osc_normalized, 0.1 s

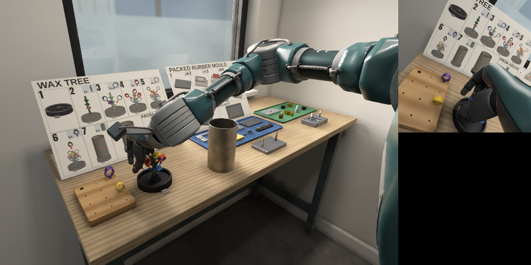R 576 -1 97, 30 7 -95, 91 -34 26, 6, tips 15 32 124, 15 62 125, 7 44 74, -10 40 66, -21 39 60. Camera 142 304 414, 55 -73 -41, -79 -61 2

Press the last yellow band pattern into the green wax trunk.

[0.035, 0.049, -0.022, -0.021, 0.103, -0.016, 0.87, 0.000, 0.000, 0.000, 0.000, 0.000, 0.000, 0.000, 0.000, 0.000, 0.000, 0.000, 0.000, 0.000, 0.000, 0.000]
